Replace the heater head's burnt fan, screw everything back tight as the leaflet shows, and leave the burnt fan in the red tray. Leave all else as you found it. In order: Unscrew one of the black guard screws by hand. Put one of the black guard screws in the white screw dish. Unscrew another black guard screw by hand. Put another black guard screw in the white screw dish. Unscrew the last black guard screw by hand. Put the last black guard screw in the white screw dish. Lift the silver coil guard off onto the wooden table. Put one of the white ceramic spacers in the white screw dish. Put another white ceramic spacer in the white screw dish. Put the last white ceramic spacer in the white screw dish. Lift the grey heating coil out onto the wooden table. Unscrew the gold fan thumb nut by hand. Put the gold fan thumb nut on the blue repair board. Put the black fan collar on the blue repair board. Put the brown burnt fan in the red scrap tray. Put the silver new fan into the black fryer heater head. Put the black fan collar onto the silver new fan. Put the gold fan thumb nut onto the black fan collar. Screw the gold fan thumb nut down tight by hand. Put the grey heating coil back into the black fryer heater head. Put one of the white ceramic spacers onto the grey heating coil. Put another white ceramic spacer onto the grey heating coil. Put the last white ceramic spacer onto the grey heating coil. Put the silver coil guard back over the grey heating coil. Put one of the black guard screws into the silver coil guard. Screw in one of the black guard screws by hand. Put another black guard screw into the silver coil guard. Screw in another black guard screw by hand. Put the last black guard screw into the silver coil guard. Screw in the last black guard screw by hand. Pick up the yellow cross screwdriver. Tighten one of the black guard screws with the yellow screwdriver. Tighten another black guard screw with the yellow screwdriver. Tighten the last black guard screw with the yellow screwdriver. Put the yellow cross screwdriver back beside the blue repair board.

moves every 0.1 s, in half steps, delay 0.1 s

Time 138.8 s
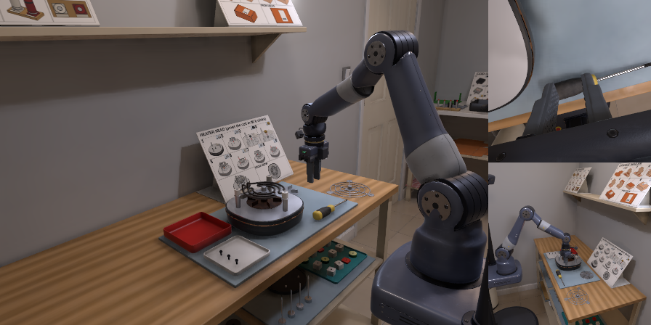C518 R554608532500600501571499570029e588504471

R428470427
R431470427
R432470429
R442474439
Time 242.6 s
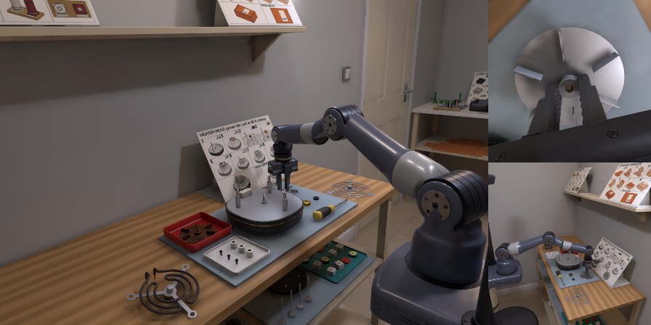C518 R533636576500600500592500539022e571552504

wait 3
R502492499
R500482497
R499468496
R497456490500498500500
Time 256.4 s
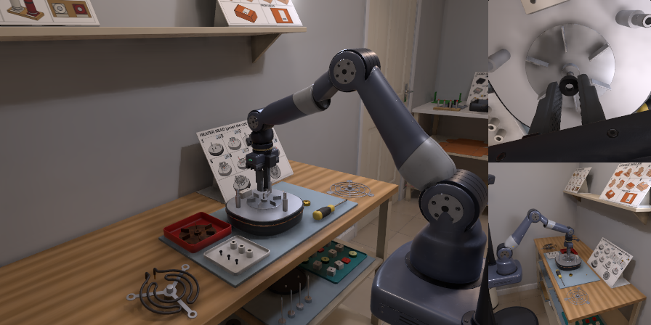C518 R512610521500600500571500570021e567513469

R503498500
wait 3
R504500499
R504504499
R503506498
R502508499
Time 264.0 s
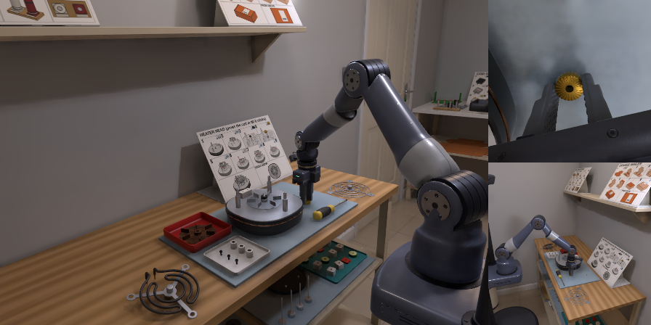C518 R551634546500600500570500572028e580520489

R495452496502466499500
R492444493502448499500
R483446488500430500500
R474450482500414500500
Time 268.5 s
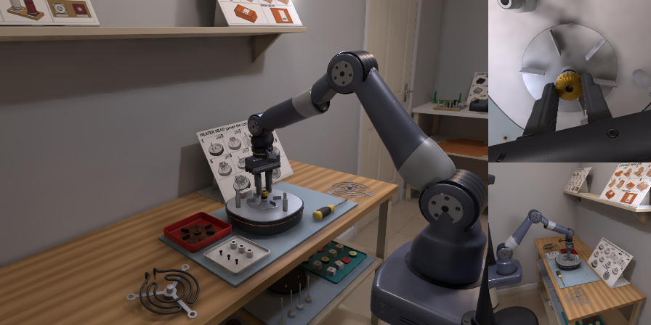C518 R512613521500600500416500445028e566514470

R503502498498594501500
R503502498498616501500
R503502498498618501500
R503502498500618503500
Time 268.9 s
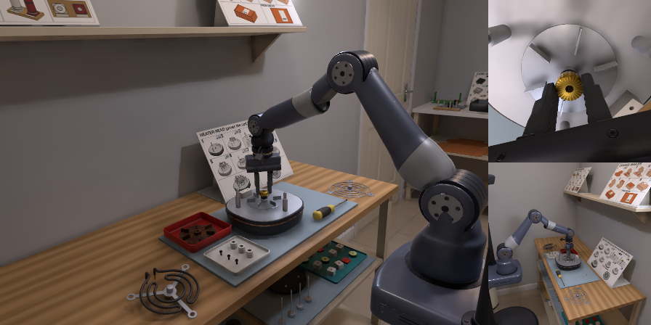C518 R512613521500600500400500501028e566514470

R503502498500620503500
R503502498498620501500
R503502498498620501500
R503502498498620501500
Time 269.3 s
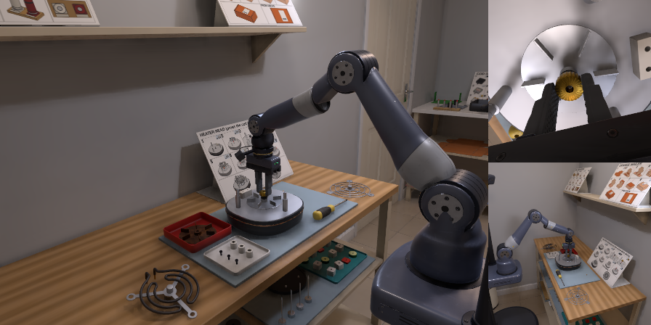C518 R512614521500600500437500578028e566514470

R503502498498620501500
R503502498498620501500
R503502498498618501500
R503502498498620501500
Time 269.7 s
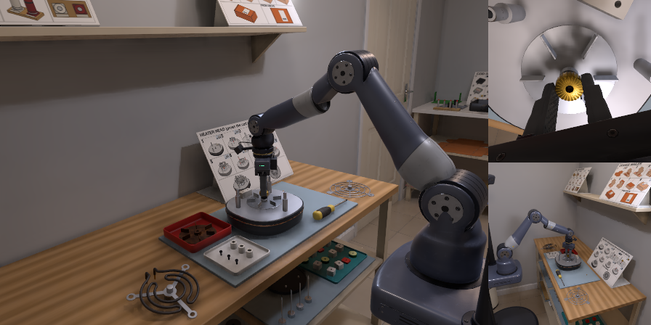C518 R512614521500600500522500598028e566514470

R503502498498618501500
R502502499498620501500
R502502499500618500500
R502502499498618501500
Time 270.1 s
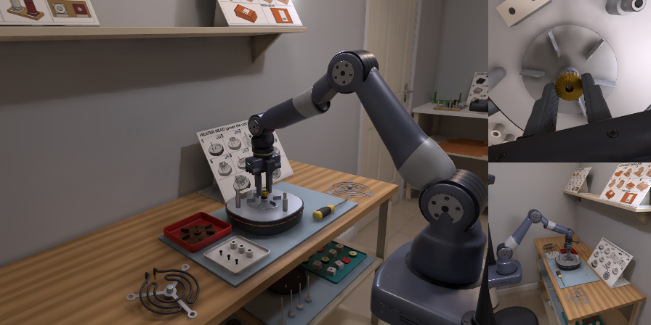C518 R512614521500600500590500544028e566514470

R502502499498620501500
R502502499498620501500
R502502499500620503500
R503502500501618502500
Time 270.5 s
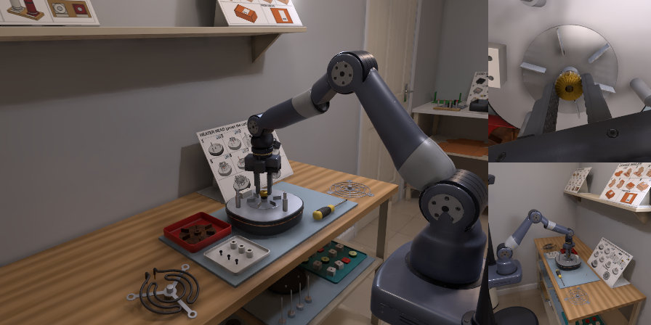C518 R512614521501600500590499457028e566514470

R503502500500618500500
R503502500498620501500
R503502500500620503500
R504502499501620502500
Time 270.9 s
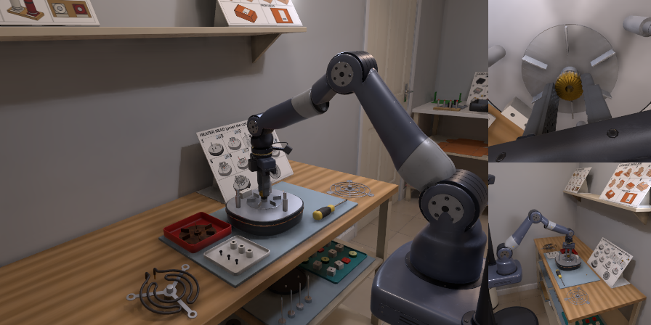C518 R512614521500600500523500403028e566514470

R504502499500610500500
R503498498500568500500
R503494498500526500500
R503492498
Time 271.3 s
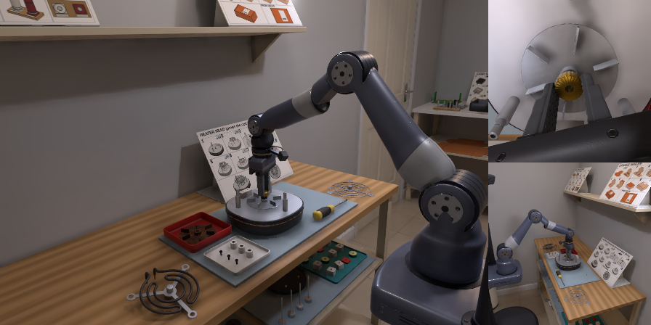C518 R512614521500600500452500413028e566514470

hold
hold
R502498499
hold
hold
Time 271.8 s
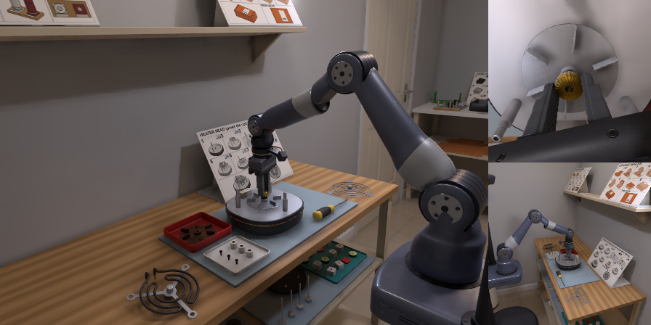C518 R512614521500600500450500413028e566514470

hold
R502498499500500500511
hold
hold
hold
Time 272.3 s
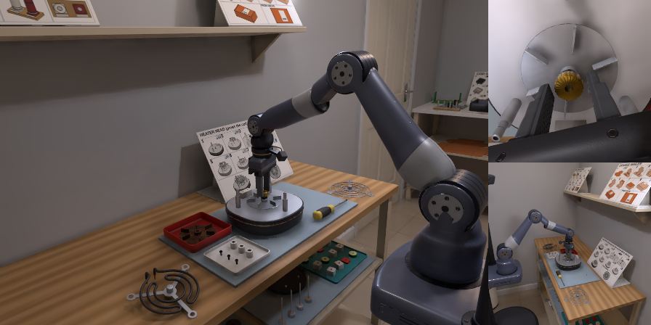C518 R512614521500600500450500413039e566514470

R504498499500482500500
R504496499500436500500
R503494498500398500500
R502496499500384500500
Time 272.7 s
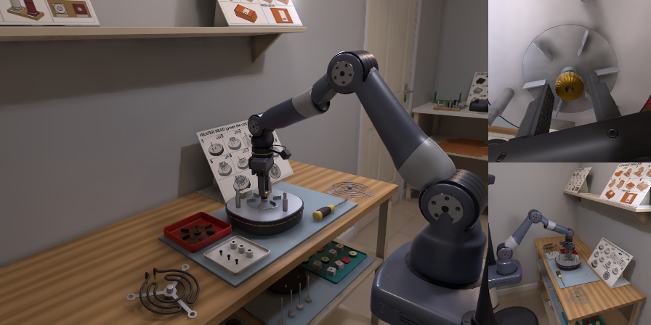C518 R512613521500600500480500402039e566514470

R502498499502382499500
R503500500502384499500
R503500500500382500500
R503500500500382500500
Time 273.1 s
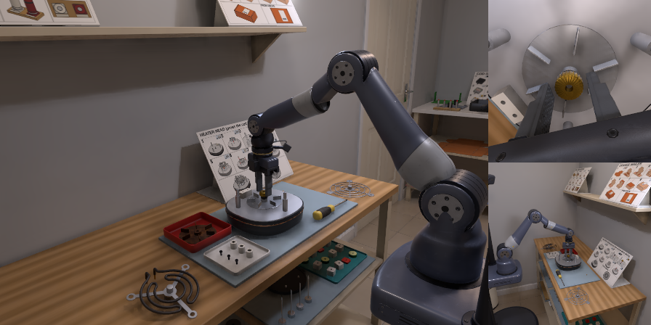C518 R512613521500600500563500423039e566514470

R502500499502382499500
R502498499502382499500
R502498499500382500500
R503500500500382500500
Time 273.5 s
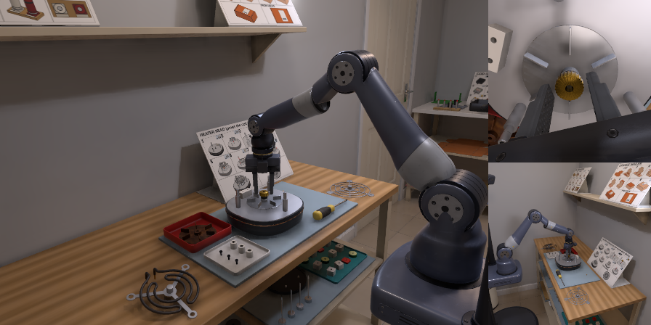C518 R512613521500600500600500502039e566514470

R502500499502384499500
R502500499502382499500
R502498499502382499500
R503500500502382499500
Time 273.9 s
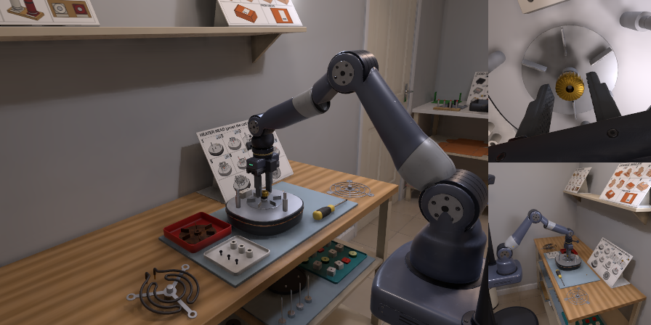C518 R512614521500600500561500579039e566514470

R502500499500382497500
R502500499499382498500
R502498499500382500500
R503498500500384500500
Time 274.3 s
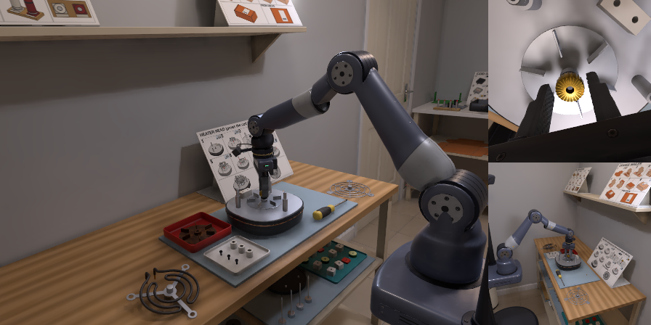C518 R512614521500600500477500597039e566514470

R502500499502382499500
R502500499502382499500
R503500498500382500500
R503498500500382500500
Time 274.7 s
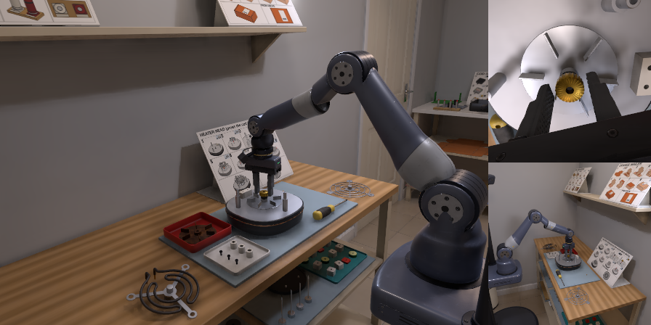C518 R512614521500600500409500542039e566514470

R503500500502384499500
R502500499502382499500
R502500499500402500461
R502498499500446500500
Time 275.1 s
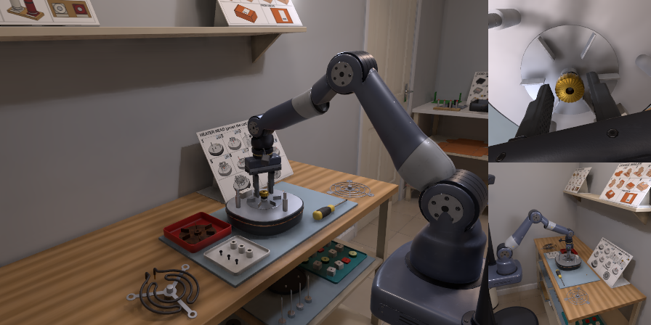C518 R512614521500600500410500457039e566514470

hold
hold
hold
hold
R502498499500550500500
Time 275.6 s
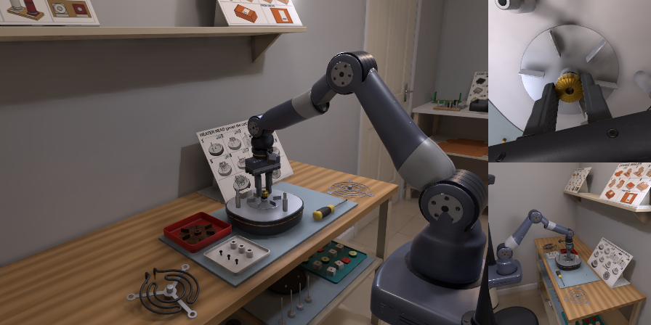C518 R512614521500600500416500445028e566514471

R502498499500600503500
R502498499500618503500
R502498499498618501500
R502498499498616501500
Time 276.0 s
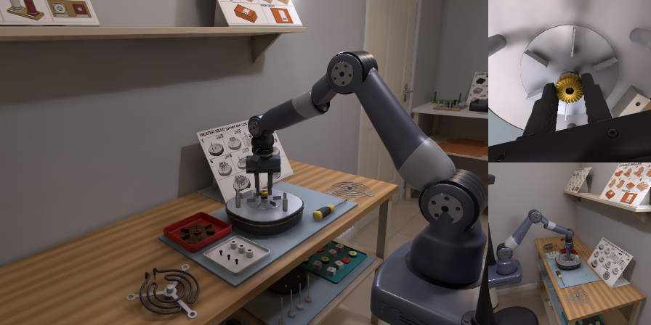C518 R512615521500600500401500513028e566514470

R502498499500616503500
R502498499501618502500
R503498500498618501500
R503498500500616503500
